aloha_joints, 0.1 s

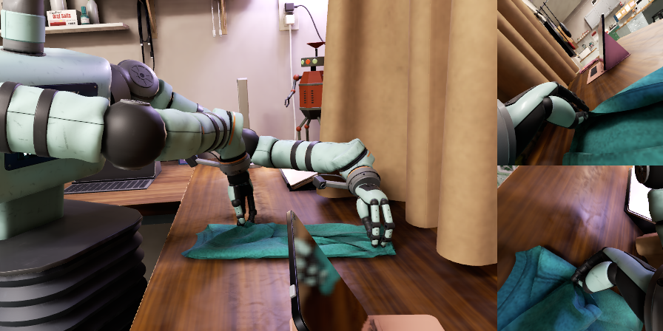R joints 98 -9 -79 70 93 -85 32, 354 237 774, 13 -39 -91, 2 92 -39, 0, tips 10 44 100, 17 40 102, 2 47 105. L joints 47 48 -25 73 122 -58 -38, 629 215 774, 14 -42 -90, -56 71 -42, 0, tips 12 -37 103, 18 -47 106, 2 -45 105. Torso joints 158. Base. Camera 729 -503 1074, -42 88 -21, 91 42 -6
[0.822, 0.833, -0.441, 1.271, 2.129, -1.018, -0.669, 0.00, 0.012, -0.037, 0.103, 0.018, -0.047, 0.106, 0.002, -0.045, 0.105, 1.706, -0.157, -1.373, 1.214, 1.628, -1.481, 0.554, 0.00, 0.010, 0.044, 0.100, 0.017, 0.040, 0.102, 0.002, 0.047, 0.105, 0.158, 0.000, 0.000, 0.000]

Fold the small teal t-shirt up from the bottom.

[0.822, 0.832, -0.441, 1.270, 2.128, -1.017, -0.670, 0.00, 0.017, -0.064, 0.087, 0.016, -0.025, 0.094, 0.004, -0.036, 0.100, 1.698, -0.161, -1.372, 1.212, 1.619, -1.479, 0.554, 0.00, 0.017, 0.061, 0.089, 0.016, 0.027, 0.095, 0.004, 0.037, 0.100, 0.158, 0.000, 0.000, 0.000]
